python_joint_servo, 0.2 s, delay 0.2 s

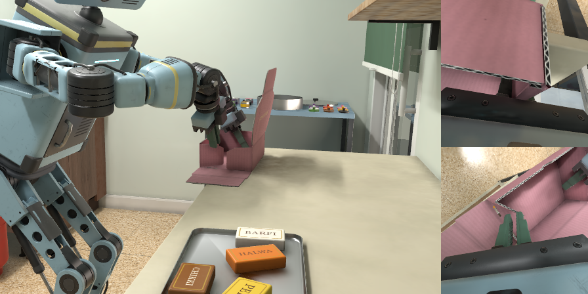R joints 106 41 -80 102 94 -67 75, 525 -96 899, 6 49 -87, 28 82 49, 9. L joints 100 33 -84 105 44 -79 72, 584 119 843, 53 -2 -85, 4 100 0, 9. Torso joints 386. Base. Camera 799 -1396 1168, -19 96 -21, 98 20 2
right.servo_j([1.846, 0.716, -1.388, 1.774, 1.635, -1.164, 1.303])
right.gripper.move(0.009)
left.servo_j([1.747, 0.567, -1.465, 1.830, 0.762, -1.385, 1.260])
left.gripper.move(0.009)
torso.move(0.386)
base.move(0.000, 0.000, 0.000)

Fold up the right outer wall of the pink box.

right.servo_j([1.865, 0.832, -1.352, 1.891, 1.559, -1.119, 1.356])
left.servo_j([1.737, 0.559, -1.470, 1.803, 0.774, -1.380, 1.256])
left.gripper.move(0.002)
